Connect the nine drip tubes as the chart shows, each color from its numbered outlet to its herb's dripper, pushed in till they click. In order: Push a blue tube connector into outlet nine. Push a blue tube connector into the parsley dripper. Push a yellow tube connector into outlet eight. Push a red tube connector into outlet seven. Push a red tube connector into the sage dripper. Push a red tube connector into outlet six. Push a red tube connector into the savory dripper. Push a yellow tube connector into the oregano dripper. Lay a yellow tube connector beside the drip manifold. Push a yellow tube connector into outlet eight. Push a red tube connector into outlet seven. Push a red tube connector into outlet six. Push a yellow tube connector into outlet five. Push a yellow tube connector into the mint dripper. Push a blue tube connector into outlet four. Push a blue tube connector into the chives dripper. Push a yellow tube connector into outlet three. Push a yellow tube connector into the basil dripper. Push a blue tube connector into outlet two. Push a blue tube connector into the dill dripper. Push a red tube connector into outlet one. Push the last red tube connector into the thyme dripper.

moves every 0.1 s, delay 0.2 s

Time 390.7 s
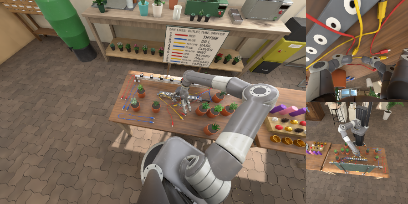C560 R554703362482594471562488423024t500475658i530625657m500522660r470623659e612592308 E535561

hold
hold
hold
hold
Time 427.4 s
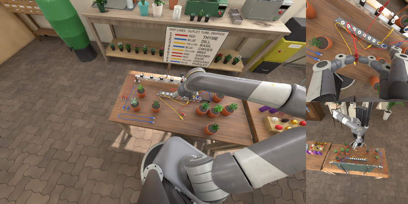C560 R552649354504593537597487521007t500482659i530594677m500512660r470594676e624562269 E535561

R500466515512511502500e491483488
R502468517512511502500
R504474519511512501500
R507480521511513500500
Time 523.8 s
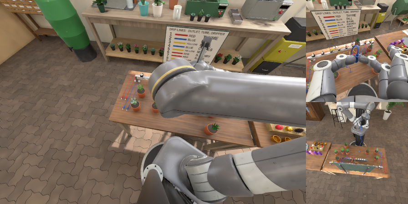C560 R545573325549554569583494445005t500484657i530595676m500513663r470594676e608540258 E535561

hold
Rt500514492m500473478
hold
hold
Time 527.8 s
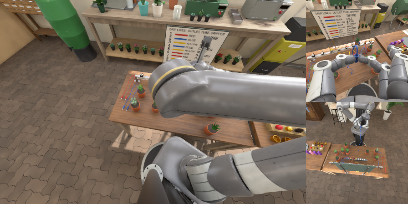C560 R545573325549554569583494445005t500484658i530595676m500513663r470594676e608540258 E535561

hold
Rt500514491m500474480
hold
hold
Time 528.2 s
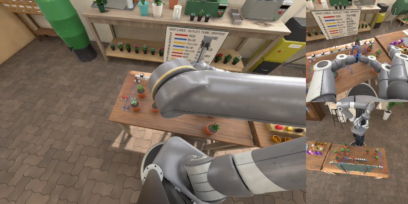C560 R545573325549554569583494445005t500485657i530595676m500513663r470594676e608540258 E535561

R501503502
R501508505e501501501
R502515509e501501500
R503520511e501500500
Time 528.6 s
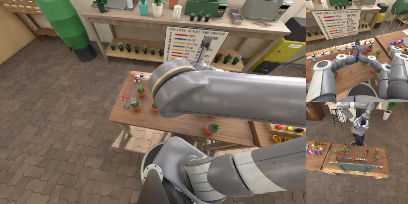C560 R545573326549554569583494445005t500485657i530595676m500513663r470594676e608540259 E535561

R504523513t500513492m500473479e502501502
R503525515
R500527518
R497528522
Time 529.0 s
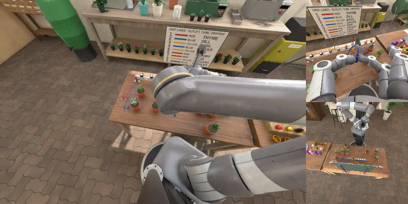C560 R546581330550554568583494445005t500485657i530595676m500513663r470594676e608540259 E535561

R493530525e493505528
R490531528501499500500e489506532
R489532530t500513493m500473478e487506533
R488532530e486507534
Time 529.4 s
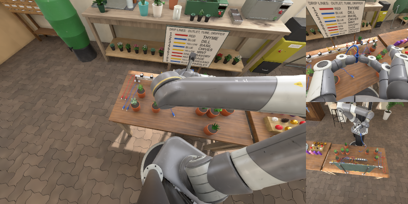C560 R545594340550554568583494444005t500485657i530595676m500513663r470594676e605541268 E535561

R487532530501499500500e484509535
R485532530e483512536
R483533531501498500500e482516537
R482533531502498500500e482519538
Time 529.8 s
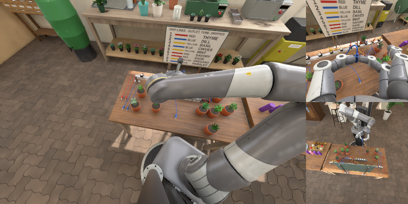C560 R540608353550552569583494444005t500484658i530595676m500513663r470594676e597544283 E535561

R482534531502498500500t500516489m500476482e482522538
R483534531502498500500e484526537
R488535530502497500500m500478485e489530534
R493537529502497499500e495533531
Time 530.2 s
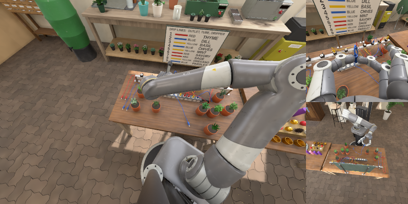C560 R533622367550550570583494445005t500482661i530595676m500510659r470594676e588550299 E535561

R499538527503497499500e499536527
R503539526503497499500e503538523
R506539524503497499500t500518487m500478486e505537520
R509539520503498499500e506535516
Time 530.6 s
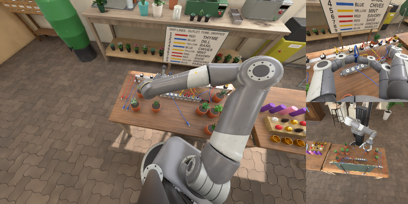C561 R530641381549547574585494447005t500482661i530595676m500510659r470594676e584568315 E535561

R514539512503498499500e509531511
R518538504503498499500e512528507
R522538498503499499500e514524504
R524539495e514523502
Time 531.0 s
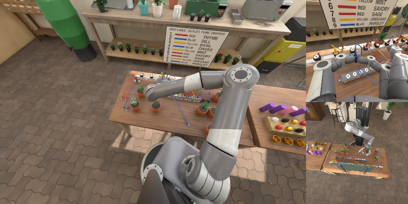C561 R534656388549543576586494449005t500482661i530595676m500510659r470594676e586579320 E535561

R525538494502499499500e514524501
R525537493503499498500m500479487e514523501
R525536493503499498500e511523501
R523534493502499498500e510522500
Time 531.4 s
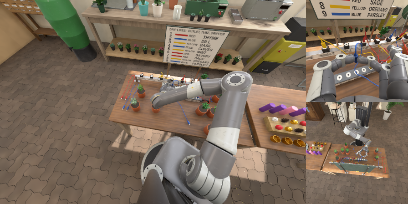C560 R545674387548539578586494450005t500482661i530595676m500510659r470594676e592592321 E535561

R518530494502499499500e508521500
R512525496502499499500e505518501
R506518498e501513502
R502511499e501509501
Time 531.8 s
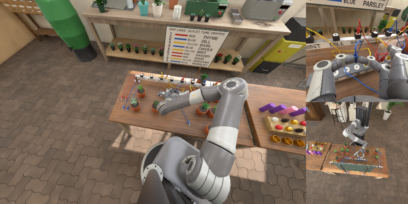C560 R553687385548535580587494451005t500482661i530595676m500510659r470594676e595599321 E535561

R500505500t500518486m500479488e499503501
hold
R500500500
hold
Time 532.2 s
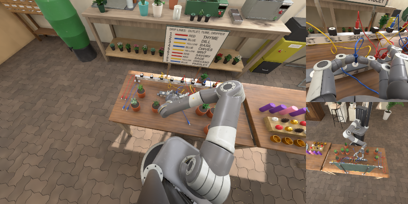C561 R555693384548534581587494451005t500482660i530595676m500510659r470594676e595603322 E535561

hold
R500500500501500502500
R501501499504499504500
R501503499506499505500
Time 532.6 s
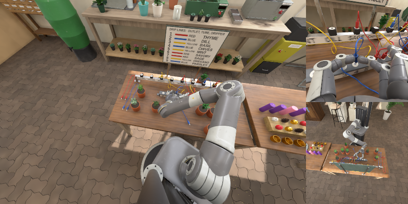C560 R555693384548534581587494451005t500482660i530595676m500511660r470594676e595603322 E535561

R501505499508500506500
R500506499506500505500t500518488m500475483
R500505500504500503500
R501504500
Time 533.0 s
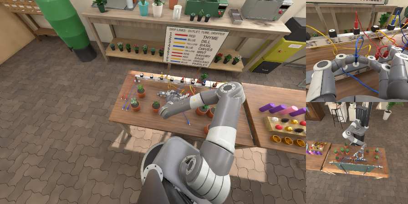C560 R555694384545531584587504451005t500483660i530595676m500511661r470594676e597606321 E535561

R500503500
R500503500
hold
hold
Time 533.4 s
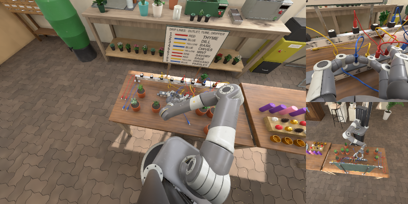C560 R555696384544529585587508451005t500483660i530595676m500511660r470594676e598609322 E535561

hold
R500502500
R499504500
R499507500
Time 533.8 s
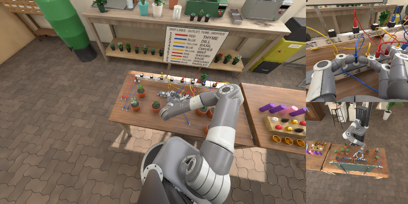C560 R555696384544529585587508452005t500482660i530595676m500511660r470594676e598609322 E535561

R499509500
R499510500
R500511500t500519487m500476486
R500509500
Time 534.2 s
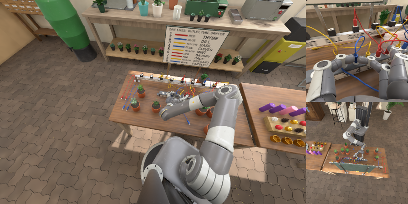C560 R555698384544528585587509452005t500482661i530595676m500510659r470594676e597611322 E535561

hold
R500503500
R500500500
hold
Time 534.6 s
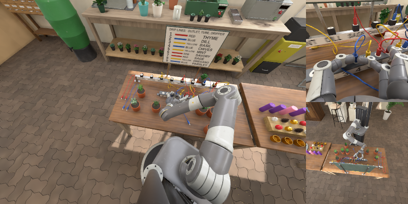C560 R555698384544528585587509452005t500482661i530595676m500510659r470594676e597612322 E535561

R499500500
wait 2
Rt500510494m500487493
Rt500499500m500499500
Rt500498500m500501500
Rt500497500m500503500
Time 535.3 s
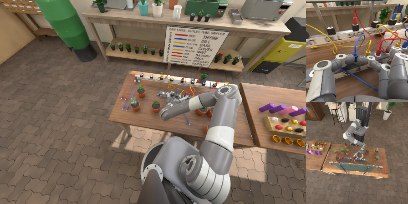C560 R555698384545529585587508451005t500482661i530595676m500510659r470594676e597611322 E535561

Rt500496500m500504500
Rt500493499i500508496m500508500r500509496
Rt500494498i500517491m500510500r500519490
Rt500496498i500520488r500520489
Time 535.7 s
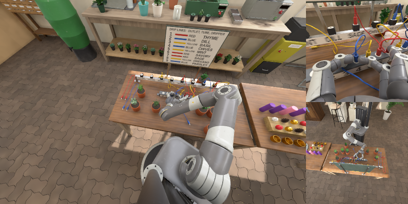C560 R555698384544529585587508452013t500478661i530596676m500514659r470596676e597611322 E535561

Rt500499498i500519487r500516489
Ri500513490m500502501r500512491
Rt500501499i500509492r500509492
Ri500505495
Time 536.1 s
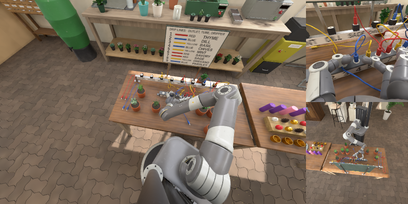C560 R555698384544529585587508452024t500474658i530617663m500522659r470616664e597611322 E535561

R499499498i500503497r500502498
R498498495r500505496
R495495490r500505496
R492490484499500500500i500501500r500504496
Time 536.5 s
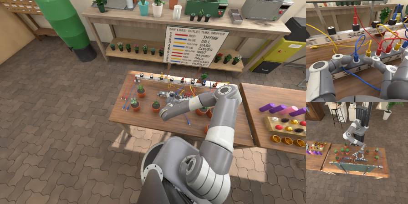C561 R555698383544529585587508452024t500475658i530623657m500522660r470620661e597611322 E535561

R490482479498500501500r500501499
R489472477497500502500r500502498
R491468478494499503500e511477491
R495470480490498503500r500503497e515470486
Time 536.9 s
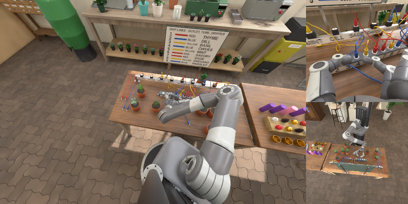C561 R551692375544532584587508452024t500475658i530625656m500522660r470622659e599610321 E535561

R501475481487498504500e520465480
R504482483484497504500e525467474
R505486484483496504500r500503497e527471470
R506487484483496505500e528474466
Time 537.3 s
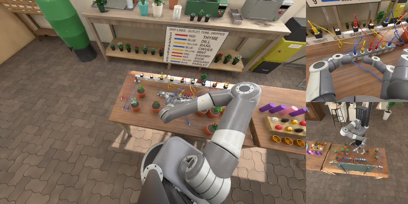C560 R549680366539547579588505453024t500475658i530625657m500522660r470622659e605598315 E535561

R506487484482497505500e527479466
R506488484482497504500e523484468
R506488485482497504500e521487469
R506488485482497504500e518489471
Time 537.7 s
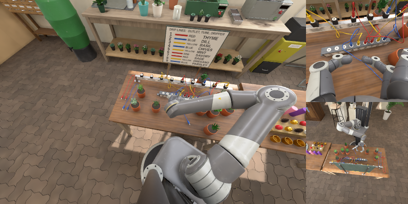C560 R551675359532569565590499457024t500475658i530625657m500522660r470622659e617587302 E535561

R506488486482498504500e514491476
R506488486481498504500
R507490486481498503500
R508493485482498503500
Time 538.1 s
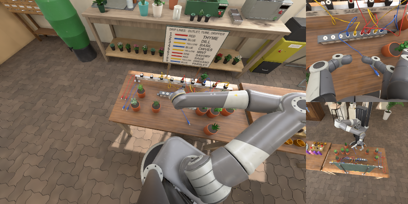C560 R554671352525585546592493462024t500475658i530625657m500522660r470622659e624582290 E535561

R510496484482497504500e508502487
R512500484483497504500e510507488
R514504483483497503500e509508491
R514506483483497503500
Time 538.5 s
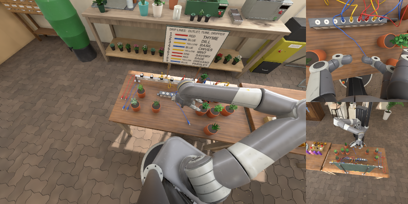C560 R557668344519596523594489469024t500475658i530625657m500522660r470622659e628579282 E535561

R514506483483497503500
R514506483483497503500
R514506483483497502500e500503501
R513506483483497501500e499502504
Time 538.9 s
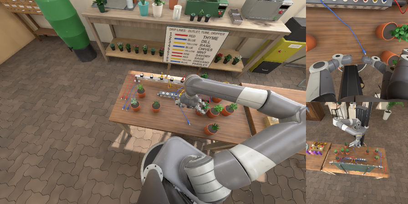C560 R564671335513599496597486478024t500475658i530625657m500522660r470622659e631582278 E535561

R513506483483497501500e497501506
R514507484483498501500e496500508
R514514485482498501500e496505512
R514524488482498501500e495514518
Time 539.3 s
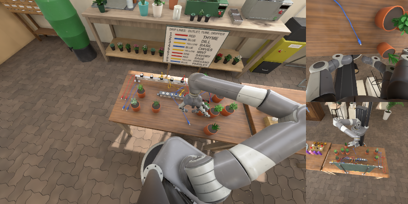C560 R570674326512595472598484486024t500475658i530625657m500522660r470622659e631583280 E535561

R512534491484498500500e496524521
R510542495487499500500e497531521
R508545498491500500500e498534518
R505543500495500500500e500533512
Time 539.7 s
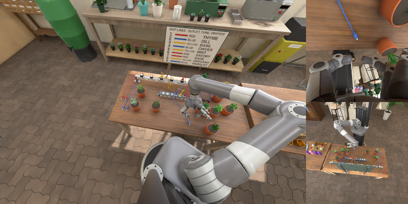C560 R575688322511586450598483492024t500475658i530625657m500522660r470622659e630593288 E535561

R502534500e501526506
R500523500e502518501
R500513500
hold
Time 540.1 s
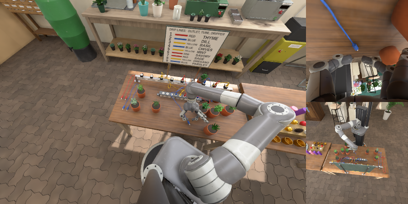C560 R577703322511583446598483493024t500475658i530625657m500522660r470622659e629605292 E535561

hold
hold
R500505500
R500510500
